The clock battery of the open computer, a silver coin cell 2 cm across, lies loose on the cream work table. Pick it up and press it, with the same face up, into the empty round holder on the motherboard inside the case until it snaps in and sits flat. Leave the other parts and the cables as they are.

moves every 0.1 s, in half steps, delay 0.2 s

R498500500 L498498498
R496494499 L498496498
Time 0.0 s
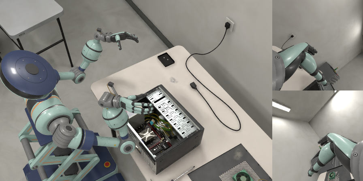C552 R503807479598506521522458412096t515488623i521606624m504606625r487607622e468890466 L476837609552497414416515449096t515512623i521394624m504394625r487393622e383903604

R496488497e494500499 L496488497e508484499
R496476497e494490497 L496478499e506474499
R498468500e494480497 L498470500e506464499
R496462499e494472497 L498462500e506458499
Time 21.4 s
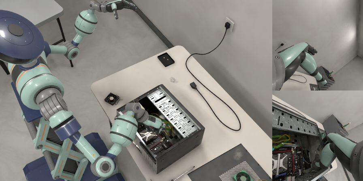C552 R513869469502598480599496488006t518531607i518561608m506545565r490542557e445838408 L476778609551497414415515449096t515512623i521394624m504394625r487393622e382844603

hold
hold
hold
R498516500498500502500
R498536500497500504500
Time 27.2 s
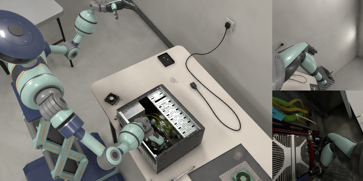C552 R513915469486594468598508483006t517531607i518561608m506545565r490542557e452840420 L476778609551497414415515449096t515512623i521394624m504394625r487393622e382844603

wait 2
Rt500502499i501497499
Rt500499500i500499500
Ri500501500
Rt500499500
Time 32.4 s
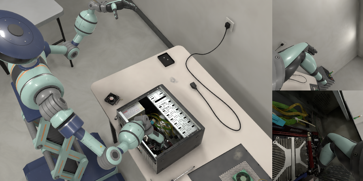C552 R513913470486594468598508483000t521544580i517547624m506543574r490540566e453839420 L475778609551497414415515449096t515512623i521394624m504394625r487393622e382844603

Ri499504502 L498500498
Ri500502501
Ri500499500
hold
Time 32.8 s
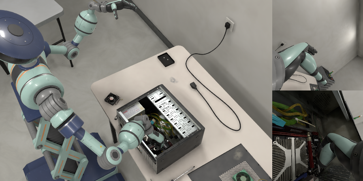C552 R513912471486594468598509483000t521544580i517548625m506543574r490540566e453839420 L476778609551497414415515449096t515512623i521394624m504394625r487393622e382844603

hold
R496498499
R496492499
R496484499
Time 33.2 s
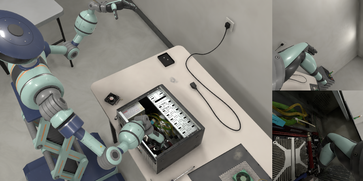C552 R513912471486594468598509483000t521544580i517548625m506543574r490540566e453839420 L476778608551497414415515449096t515512623i521394624m504394625r487393622e382844603

R498474498
R498468498
R498468498
R498474498
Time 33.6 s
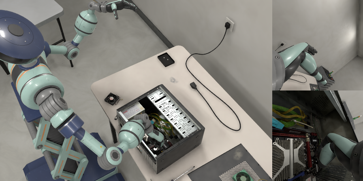C552 R513908471486594468598509483000t521544580i517548625m506543574r490540566e453838418 L476778608551497414415515449096t515512623i521394624m504394625r487393622e382844603

R498486500
hold
hold
hold
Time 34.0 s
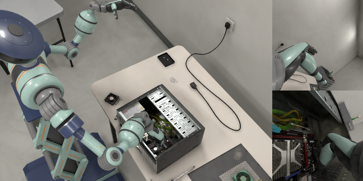C552 R513905471486594468598509483000t521544580i517548625m506543574r490540566e454837418 L476778609551497414415515449096t515512623i521394624m504394625r487393622e382844603

R497478495500500498500
R497454493503500494500
R497432492507498493500
R498418488507496491500
R498402486510496489500
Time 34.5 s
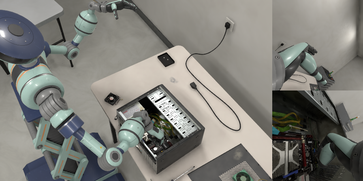C552 R513898470489595470598506483000t521544580i517548625m506543574r490540566e454833413 L476778609551497414415515449096t515512623i521394624m504394625r487393622e382844603

R496394487510496487500e508456473
R488394486513496482500e503452468
R480400487515496478500e495454463
R469420487514496476500
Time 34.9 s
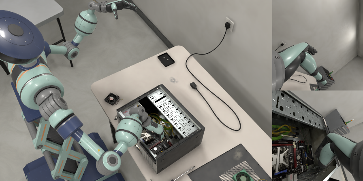C552 R513877468499597477599498487000t521544580i517548625m506543574r490540566e453822403 L476778608551497414415515449096t515512623i521394624m504394625r487393622e382844603

R465442491512496475500
R471462492511496477500
R479476493509498483500
R488486496
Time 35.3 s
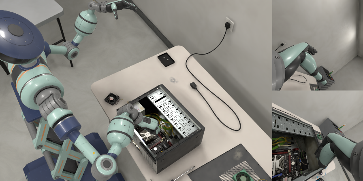C552 R507861467518598487598481489000t521544580i517548625m506543574r490540566e449811393 L475778608551497414415515449096t515512623i521394624m504394625r487393622e382844603

hold
hold
hold
hold
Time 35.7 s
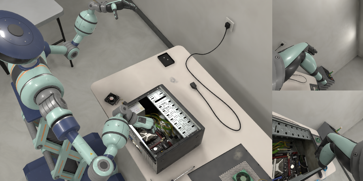C552 R506858467523597490596476489000t521544580i517548625m506543574r490540566e448809392 L476778609551497414415515449096t515512623i521394624m504394625r487393622e382844603

hold
Rt500500502i500503501
Rt499499516i499517504m500501511r500499505
Rt497482537i500534504m499513533r499502526
Rt495454540i501543500m498544547r498529550
Rt495449526i504539497m498557537r498557548
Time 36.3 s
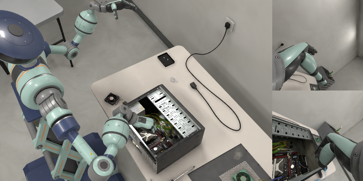C552 R506858466523597490597476489000t521544590i517558627m506543581r490539570e448810392 L476778609551497414415515449096t515512623i521394624m504394625r487393622e382844603

Ri502524496m499549516r499557527
Rt499483499i503514497m500520502r499539505
Rt500493498i502509497m500509499r500517498
Rr500508498
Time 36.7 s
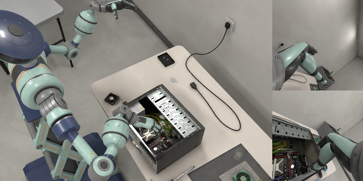C552 R506858466523597490597476489092t515493624i519598627m504601626r488595624e448810392 L476778609551497414415515449096t515512623i521394624m504394625r487393622e382844603

hold
hold
Ri500504499
hold
hold
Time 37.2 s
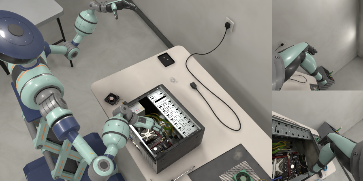C552 R506858467523597490597476489096t515488623i521602625m504606625r488606621e448810392 L476778609551497414415515449096t515512623i521394624m504394625r487393622e382844603

hold
hold
hold
hold
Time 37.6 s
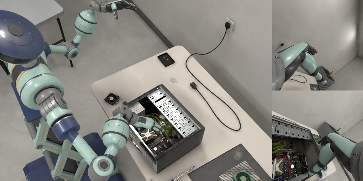C552 R506858467523597490597476489096t515488623i521606624m504606625r488606621e448810392 L476778609551497414415515449096t515512623i521394624m504394625r487393622e382844603

hold
hold
hold
hold
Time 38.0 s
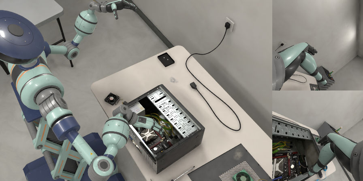C552 R506858467523597490597476489096t515488623i521606624m504606625r488606621e448810392 L476778609551497414415515449096t515512623i521394624m504394625r487393622e382844603

hold
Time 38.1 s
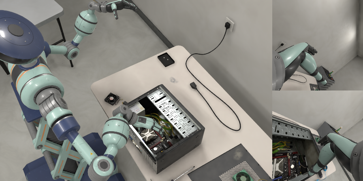C552 R506858467523597490597476489096t515488623i521606624m504606625r488606621e448810392 L476778609551497414415515449096t515512623i521394624m504394625r487393622e382844603

hold
hold
hold
hold
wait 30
done
